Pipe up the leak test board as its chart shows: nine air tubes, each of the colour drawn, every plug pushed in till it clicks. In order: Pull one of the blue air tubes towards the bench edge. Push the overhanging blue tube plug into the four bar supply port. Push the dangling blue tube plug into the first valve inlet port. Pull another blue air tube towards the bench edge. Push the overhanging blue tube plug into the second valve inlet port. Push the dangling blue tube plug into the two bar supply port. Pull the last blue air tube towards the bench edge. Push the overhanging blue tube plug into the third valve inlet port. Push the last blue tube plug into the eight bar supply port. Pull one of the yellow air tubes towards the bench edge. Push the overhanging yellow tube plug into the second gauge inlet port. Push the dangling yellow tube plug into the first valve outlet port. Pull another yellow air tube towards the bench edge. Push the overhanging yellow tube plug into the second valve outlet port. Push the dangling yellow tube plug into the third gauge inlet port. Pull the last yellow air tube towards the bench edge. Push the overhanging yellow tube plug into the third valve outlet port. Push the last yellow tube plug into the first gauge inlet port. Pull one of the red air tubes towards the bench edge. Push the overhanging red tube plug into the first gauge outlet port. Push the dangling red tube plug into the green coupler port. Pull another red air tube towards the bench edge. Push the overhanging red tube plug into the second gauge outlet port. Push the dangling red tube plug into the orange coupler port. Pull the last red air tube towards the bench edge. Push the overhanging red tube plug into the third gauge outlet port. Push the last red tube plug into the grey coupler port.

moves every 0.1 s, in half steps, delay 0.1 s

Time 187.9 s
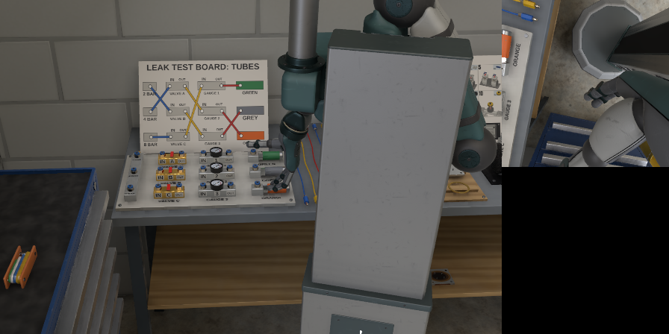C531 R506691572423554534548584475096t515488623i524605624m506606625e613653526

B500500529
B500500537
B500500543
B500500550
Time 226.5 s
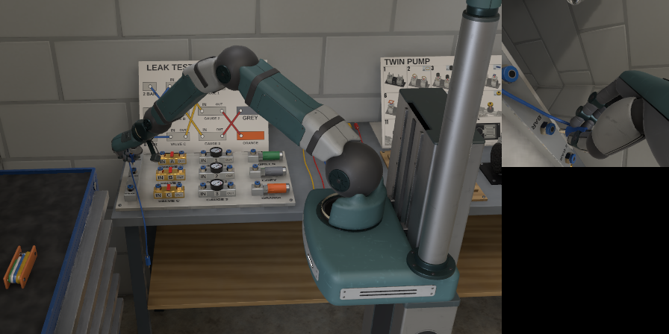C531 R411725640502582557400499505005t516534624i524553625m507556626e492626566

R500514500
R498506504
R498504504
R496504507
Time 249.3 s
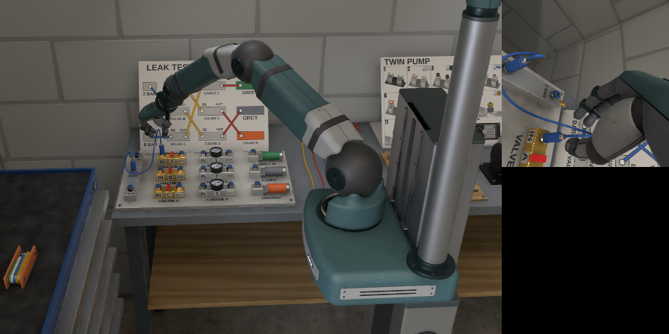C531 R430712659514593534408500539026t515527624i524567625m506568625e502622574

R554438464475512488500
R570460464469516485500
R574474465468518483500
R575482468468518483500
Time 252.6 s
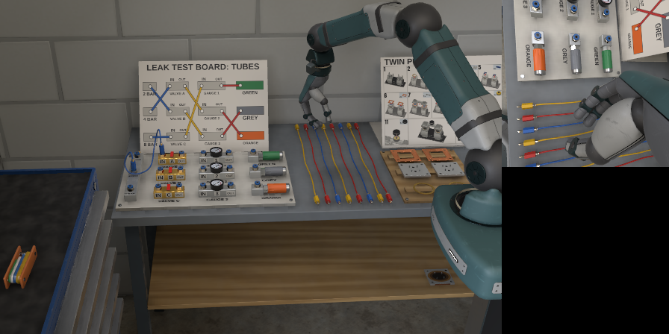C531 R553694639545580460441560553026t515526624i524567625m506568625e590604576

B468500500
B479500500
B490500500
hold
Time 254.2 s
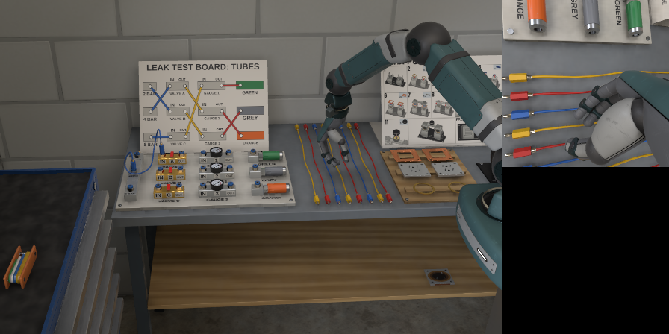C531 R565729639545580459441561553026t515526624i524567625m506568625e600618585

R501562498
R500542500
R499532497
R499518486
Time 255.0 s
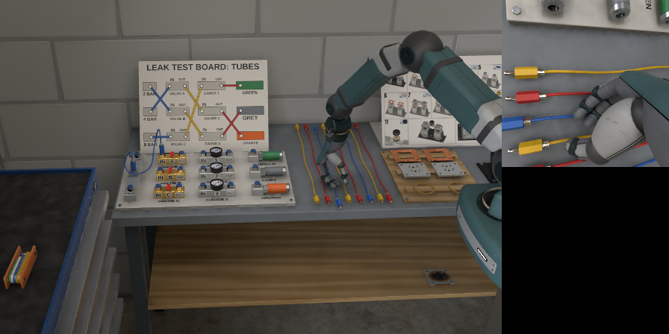C531 R565742630544581461440559554024t515526624i524566625m506566625e597621585

R505502429498502499500i500502501m501502501
R505502429i499503501
R505502432m501502501
R505504441496498498500
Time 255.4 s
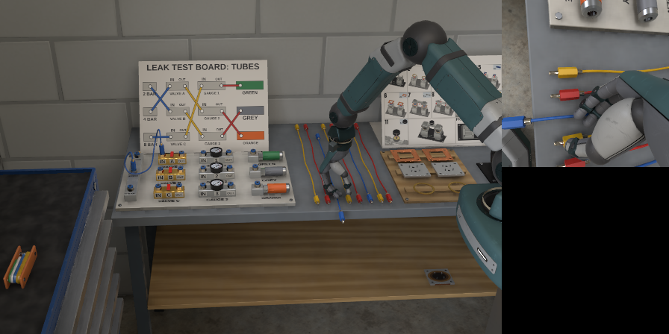C531 R566742619544581460441559555025t515526624i524566625m506567625e596616581

R504502452i500503501
R503486470
R502468485498498499500
R498456492504494502500i501500500
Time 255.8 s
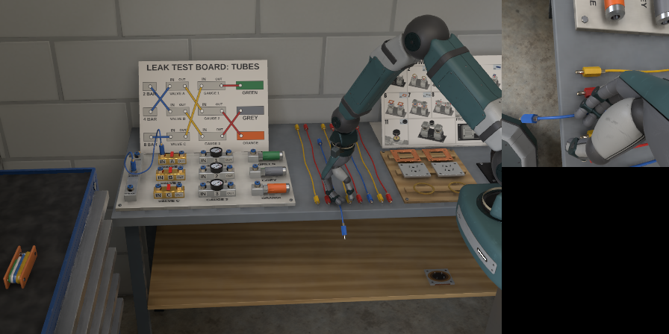C531 R566739611544580460440560554027t515526624i523569626m507568626e596610576

R494454490508488507500m499499499
R492468482513482509500i500498499
R491486479517476511500
R490498476520474513500
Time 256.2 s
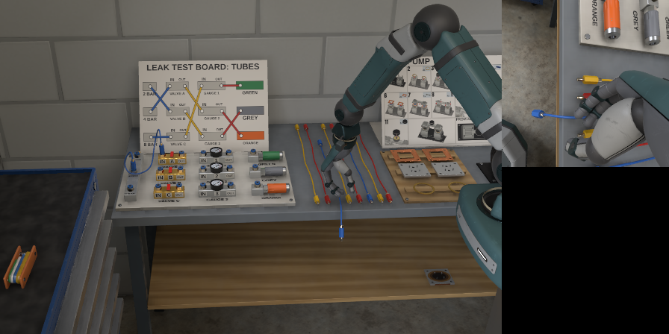C531 R565733609543585470432552552026t515526624i524567626m506567625e598604571

R488502475520474513500
R488504475520474513500
R488506475523474513500
R490506476523474513500
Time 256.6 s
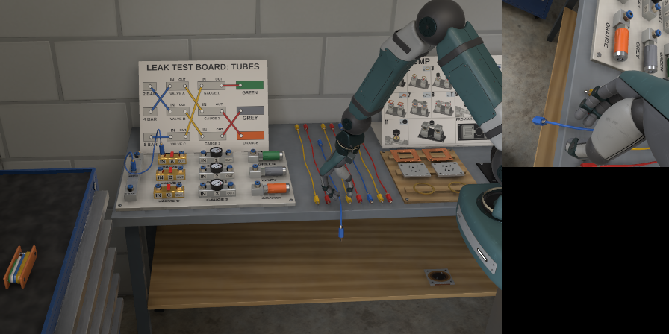C531 R563734605539592491419538544026t515526624i523567625m506567625e599599566

R491506475523474513500
R489506474521474512500
R490506476521476512500
R492504482518482510500
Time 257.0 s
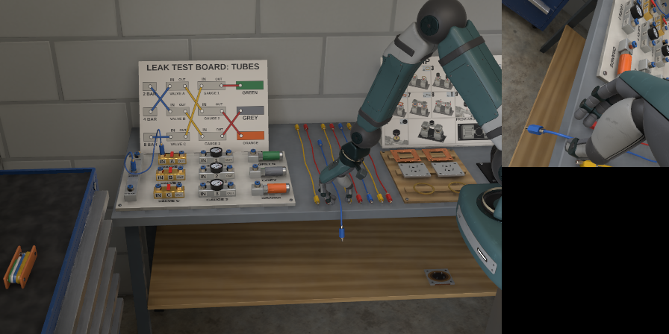C531 R561735601531594513409525533026t515526624i523567625m506567625e598597563

R493504487512488507500
R497502494507492504500
hold
R499500497500500500500
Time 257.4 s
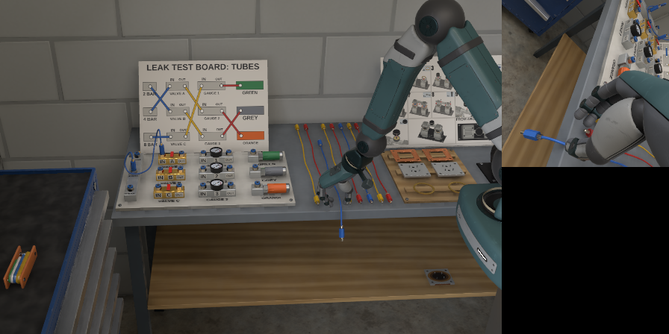C531 R560736599525594523406519527026t515526624i523567625m506567625e597597561

R498500499
hold
R500512496500498500500
R502530488501496498500
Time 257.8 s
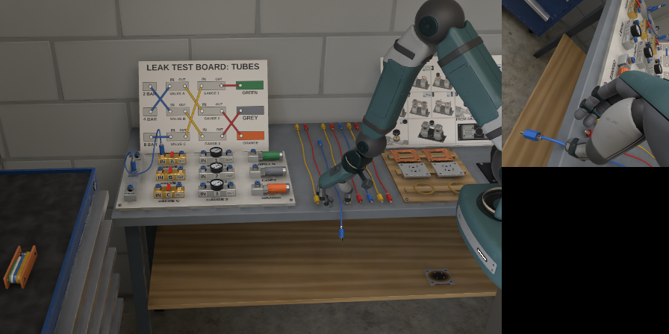C531 R559736599525594522406519528026t515526624i523567625m506567625e597597561

R505556482501494498500
R509576480501494498500
R512580486
R514570499
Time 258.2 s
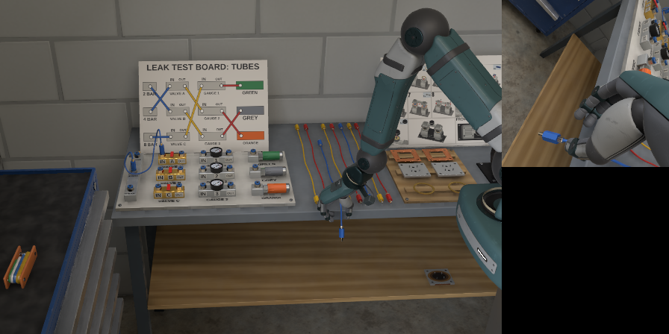C531 R561750595526594524405520524026t515526624i523567625m506567625e589608567

R514556508502502501500
R512544511502504501500
R508530507
R504514502500502500500
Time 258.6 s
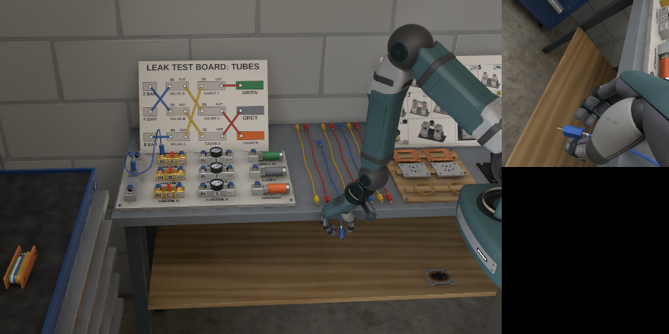C531 R563760597526593524405520526026t515526624i523567625m506567625e586616572

hold
hold
R502498501504500502500
R504498502504500505500t500504500i500496500m500496500
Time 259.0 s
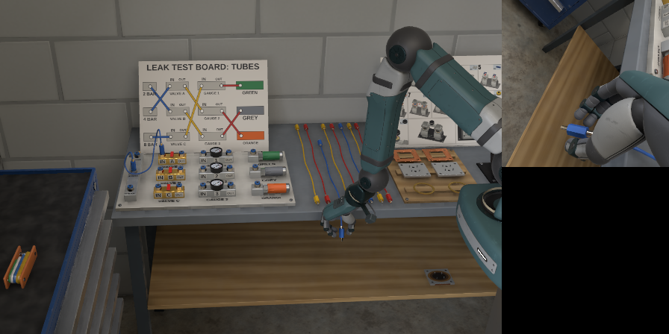C531 R564760597526594524405519526026t515526624i523567625m506567625e586617573

R503498499504500505500
Rt500504500i500496500m500496500
R500500500t500504500i500495500m500496500
Rt500504500m500496500
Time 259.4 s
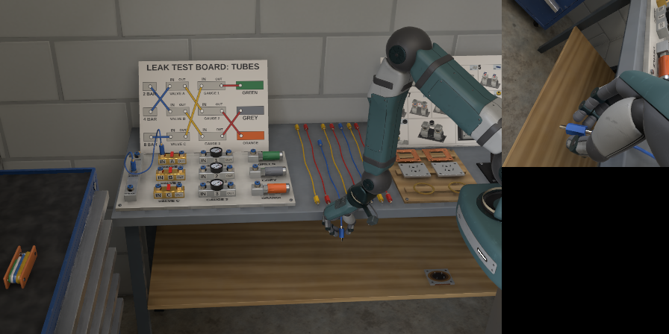C531 R564760597524593527405516527017t515531624i523562625m506563625e586617573

Rt500504500i500495500m500496500
Rt500504500i500495500m500496500
Rt500504500i500495500m500496500
Rt500499500i500495500m501500500
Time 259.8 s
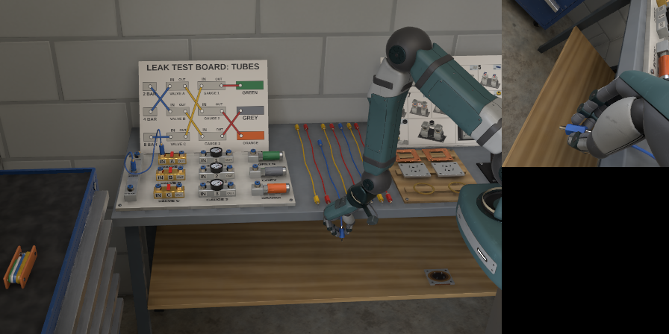C531 R564760597524593527405516527009t515534625i524557626m506559625e586617573

Rt500503499i500499499m500499499
Rt501508497i499498498m500497498
Rt501514496i499497498m499494498
Rt501514496i499495499m500494498
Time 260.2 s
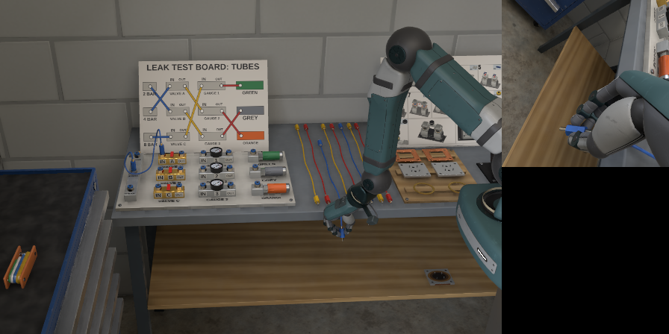C531 R564760597524593527405516527007t515535624i524556625m506558625e586617573

Rt501512496i499495498
Ri499494498m500493497
hold
hold
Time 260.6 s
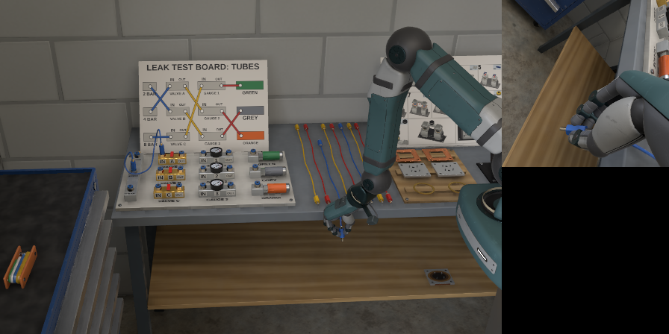C531 R564760597524593527405516527005t515536624i524555625m507559625e586617573

R502486488500498500500
R502468476500496500500
R501442469498494499500
R501424469497494496500
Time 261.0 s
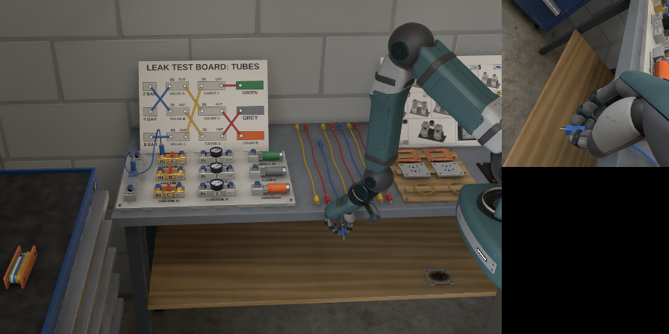C531 R564755594523594527405516525005t515536624i524555625m507558625e587614571

R502406476497496496500
R502398485497498496500
R501392489496498495500
R500392491496498495500
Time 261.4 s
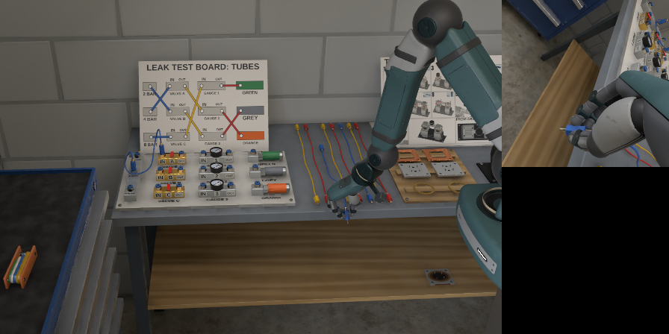C531 R564736590524594526404519522005t515536624i524555625m507558625e595597560

R499390493496498495500
R499390493494498494500
R498390492495498493500
R496392491495498493500
